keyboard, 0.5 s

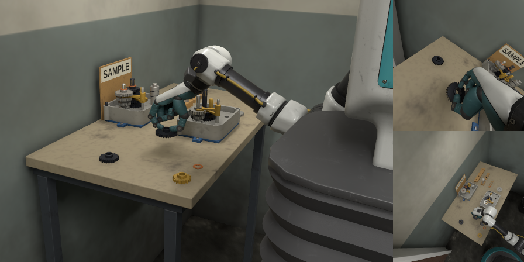R -63 404 1034, -6 99 -11, -92 -1 39, 8, tips 18 31 106, 18 62 108, 6 45 63, -10 43 56, -22 42 51. Base. Camera 1261, 1 36 93, 100 -4 0

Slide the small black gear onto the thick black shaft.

> d39 r56 w95 i5 q3 j3 x8
